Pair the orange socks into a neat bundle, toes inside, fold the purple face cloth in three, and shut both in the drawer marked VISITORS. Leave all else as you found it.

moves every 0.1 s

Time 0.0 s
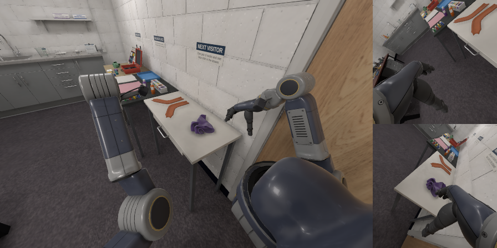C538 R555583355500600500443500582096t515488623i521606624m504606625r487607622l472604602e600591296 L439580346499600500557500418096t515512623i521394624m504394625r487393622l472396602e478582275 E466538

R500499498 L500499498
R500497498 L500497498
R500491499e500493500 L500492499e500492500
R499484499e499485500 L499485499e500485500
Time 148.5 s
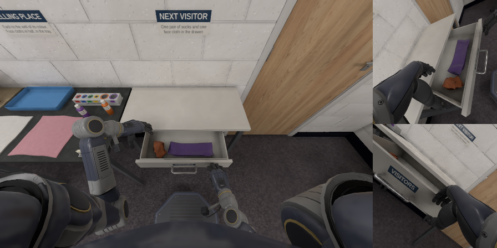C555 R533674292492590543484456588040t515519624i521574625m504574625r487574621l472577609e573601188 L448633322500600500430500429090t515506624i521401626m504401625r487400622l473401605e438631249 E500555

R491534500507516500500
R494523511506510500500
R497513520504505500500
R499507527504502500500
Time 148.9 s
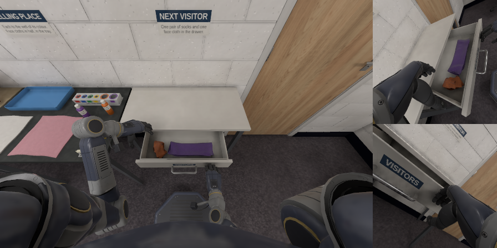C555 R530685296500586552499448586040t515519624i521574625m504574625r487574621l472577609e569611196 L448633322500600500430500429090t515506624i521401626m504401625r487400622l473401605e438631249 E500555

R501506533506500500500
R501506539508500500500m500504501
R501506543510500500500m500505501
R501506544511500500500m499506501 L500500500
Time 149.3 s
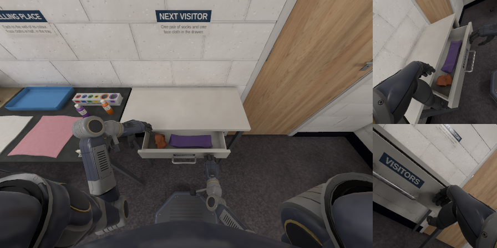C555 R530688312500579562500438579039t515519624i521574625m504571624r487574621l472577609e568620208 L448633322500600500430500429090t515506624i521401626m504401625r487400622l473401605e438631249 E500555

R501506545511500500500
R501506545510500500500m499506501
R501506545510500500500m500505502
R501506543510500500500
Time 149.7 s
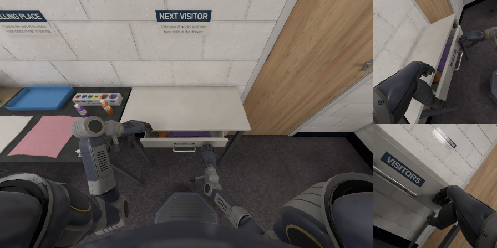C555 R530690334500566575499425566041t515519624i521574625m504576626r487574621l472577609e563628224 L448633322500600500430500429090t515506624i521401626m504401625r487400622l473401605e438631249 E500555

R501505539510500500500
R500504533507500500500
R500502527503500501500
R500501522m500502500
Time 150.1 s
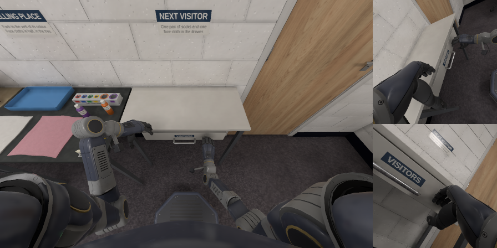C555 R530691346500559581500419559041t515519624i521574625m504576626r487574621l472577609e556632239 L448633322500600500430500429090t515506624i521401626m504401625r487400622l473401605e438631249 E500555

R501500517m500501500
R501500512
R501500510
R501500508
